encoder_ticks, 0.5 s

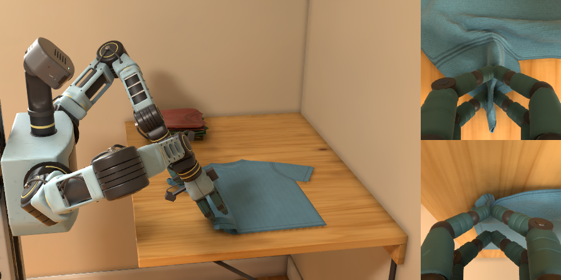R joints 134 43 -123 124 -94 65 169, 486 -145 47, 50 0 -87, 1 100 0, 0, tips 18 -7 129, 19 7 129, -19 6 129, -19 -5 129. L joints 135 37 -121 130 -92 65 -1, 434 105 28, 45 0 -89, -1 -100 0, 0, tips 19 8 128, 19 -2 127, -19 -8 130, -19 9 129. Torso joints 464. Base. Camera 223 -1475 835, 16 90 -39, 98 -17 1
3574,2540,645,3453,973,2789,3968,0,18,-7,129,19,7,129,-19,6,129,-19,-5,129,3581,2468,666,3527,1001,2790,2037,0,19,8,128,19,-2,127,-19,-8,130,-19,9,129,464,0,0,2048

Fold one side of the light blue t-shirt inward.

3575,2540,645,3454,973,2789,3968,0,18,4,124,19,-10,120,-19,-12,119,-19,13,119,3610,2513,691,3491,1062,2826,1945,0,19,9,131,19,-5,131,-19,-11,131,-19,13,131,464,0,0,2048
